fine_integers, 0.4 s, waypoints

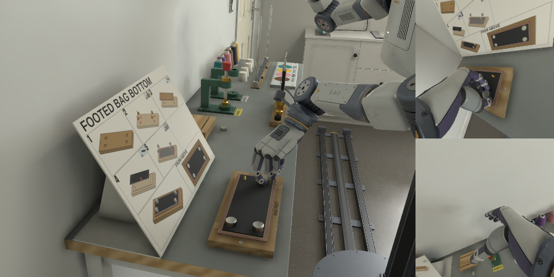R 544 -362 459, 49 66 -57, 75 -65 -11, 96, tips 15 -12 123, 21 106 124, 4 106 125, -13 107 122, -28 104 102. L 470 249 42, 0 0 -100, -84 -54 0, 16, tips 16 -32 124, 23 -62 125, 6 -63 125, -10 -40 63, -21 -39 57. Base. Camera 576 1036 515, 5 -90 -43, -100 -6 2
54386,-36221,45882,-22443,-9451,-10957,9600,1494,-1202,12307,2111,10563,12424,394,10632,12533,-1255,10667,12163,-2815,10435,10223,46999,24865,4171,-27544,15061,96,1559,1613,-3214,12354,2310,-6244,12451,624,-6302,12495,-961,-4024,6336,-2099,-3946,5682,0,0,0

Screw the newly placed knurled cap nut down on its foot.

54410,-36174,45879,-22359,-9609,-10871,9600,1492,-1200,12307,2112,10562,12425,393,10631,12533,-1256,10665,12164,-2815,10434,10224,46859,24894,4222,-18714,25244,52,59,1524,-4345,12042,2311,-5855,12357,626,-5610,12204,-958,-4018,5898,-2091,-4048,5394,15,61,-1
